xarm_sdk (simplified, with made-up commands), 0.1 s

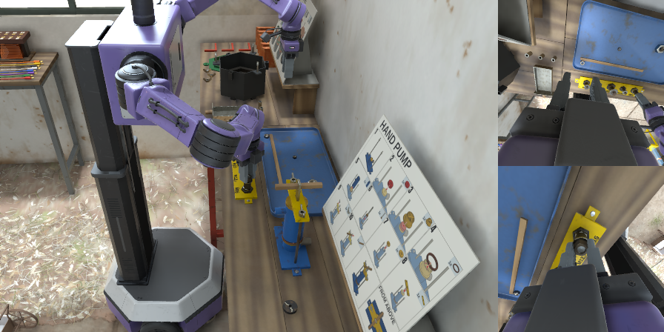R 351 -150 67, 0 0 -100, -73 -68 0, 23. L 486 187 270, 0 0 -100, 9 -100 0, 36. Base. Camera 339 -1198 931, 1 79 -62, 100 0 2
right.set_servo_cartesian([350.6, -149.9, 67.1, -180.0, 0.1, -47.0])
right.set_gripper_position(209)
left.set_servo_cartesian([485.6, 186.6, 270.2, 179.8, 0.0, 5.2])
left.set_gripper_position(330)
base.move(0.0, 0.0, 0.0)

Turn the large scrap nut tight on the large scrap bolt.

right.set_servo_cartesian([350.7, -149.8, 67.0, -180.0, 0.0, -47.0])
right.set_gripper_position(308)
left.set_servo_cartesian([485.8, 186.5, 270.1, 179.9, -0.1, 5.2])
base.move(0.1, 0.0, 0.0)
